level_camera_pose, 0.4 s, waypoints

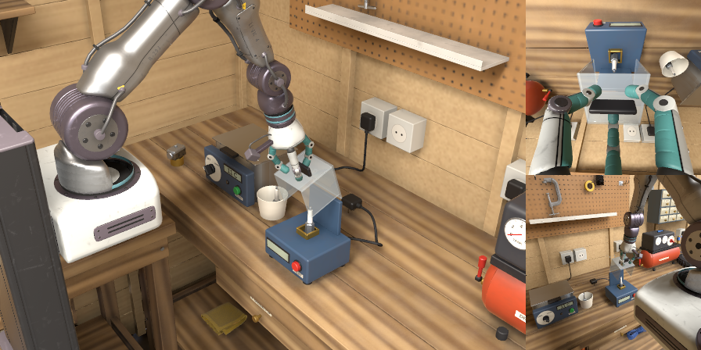R 64 642 1118, 25 96 15, -13 -11 98, 34, tips 0 -24 123, 20 12 123, -21 12 123. Camera 899, 0 51 86, 100 1 0
R516661529525596515487489598034t500500500i500500500m500500500

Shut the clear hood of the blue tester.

R509675524543587524485480597034m499500500
